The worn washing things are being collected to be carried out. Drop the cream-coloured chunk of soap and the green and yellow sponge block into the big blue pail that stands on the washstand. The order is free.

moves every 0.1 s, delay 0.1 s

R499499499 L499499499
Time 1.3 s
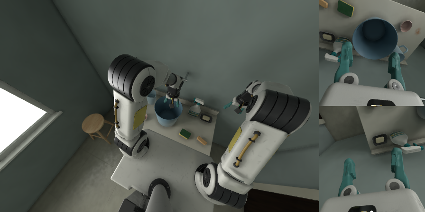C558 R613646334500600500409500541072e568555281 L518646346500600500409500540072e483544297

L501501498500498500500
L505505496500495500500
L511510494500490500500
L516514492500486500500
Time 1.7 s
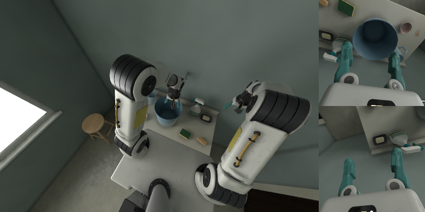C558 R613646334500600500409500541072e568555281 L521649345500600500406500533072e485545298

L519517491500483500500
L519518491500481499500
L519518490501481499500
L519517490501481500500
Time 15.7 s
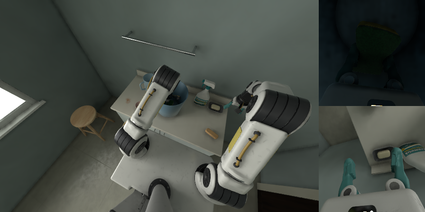C558 R613646333500600500409500541072e568555281 L514686374500600507451506413058e505571323

L499499500
hold
hold
hold
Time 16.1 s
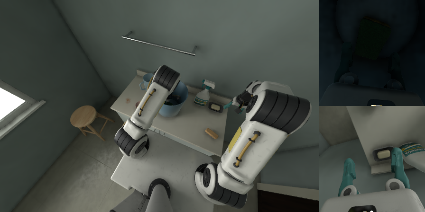C558 R613646333500600500409500541072e568555281 L514686374500600506451505413071e505571323

R500501502500497500497 L500489499
R500504505500492499490 L500477499
R501508508500487499500 L500464499500500499500
R501510510501484499492 L499453499500500499500
R502511512501481498500 L499446499501501499500
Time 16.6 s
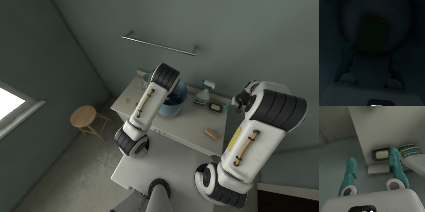C558 R613648336500600500404501528058e570558284 L514674374501600507451506413071e502562317

R502512513500480498496 L499444499
R503512513500481498500 L499444499500500499500
R502512513501481498497 L499445499
R503512513501480498500 L494445495499500499500
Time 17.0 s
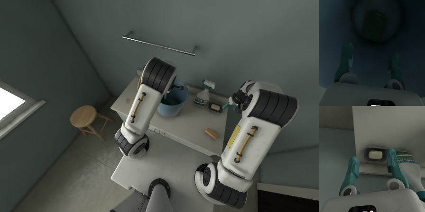C558 R615654342503600500400503500049e572563288 L514651374503600508450509414071e495552306

R503511514501480498500 L486450489
R502511514501480498500 L473468479499500499500
R502511514500481498500 L461487471
R502511514500481499500 L455497466498500500500
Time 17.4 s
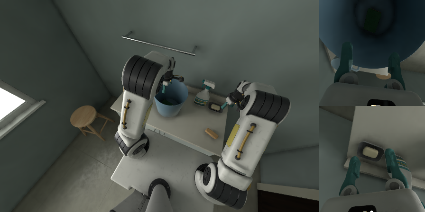C558 R616659348505600502404505471049e575568291 L507635368504600508450509414071e483544295

R502511514501480498500 L454500464497500500500
R501511515501480498500 L455500463497500500500
R502511515501480498500 L456499462
R502511514501481499500 L458499464498500501500
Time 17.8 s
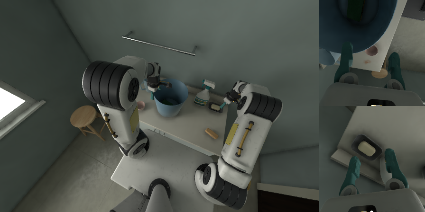C558 R617664355506600503417507445049e578575295 L488634353505600506450508414071e469540283

R502511514501481498500 L461499466497500501500
R501511514501481498500 L467499471497500500500
R501511514501480498500 L473500477
R502514514500481498500 L480500483e497502484
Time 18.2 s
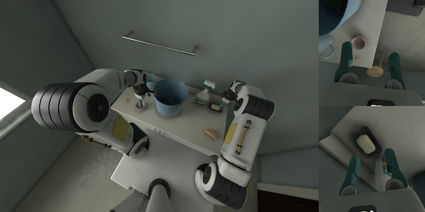C558 R618669361507600505436508424049e581582297 L474634340506600504450506413071e459541271

R503517514500483498500 L486500488499500501500e506500490
R502521512501486499500 L493499493e507499496
R502522509501489499500 Le503500500
R501520506501493499500
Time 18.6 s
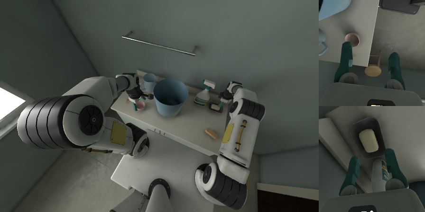C558 R619678367507600507455509411049e583593300 L469634336506600503450505413071e460542267

R501515503 L499500499
R500507500501499500500
hold
R500499499500500500500
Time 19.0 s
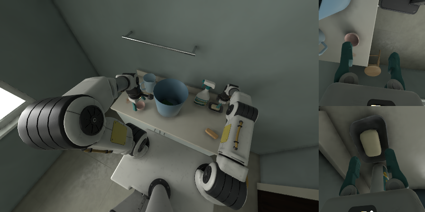C558 R619683368507599508460510409049e583597301 L469634336505600503450505413071e460541268

R500499499
hold
hold
hold
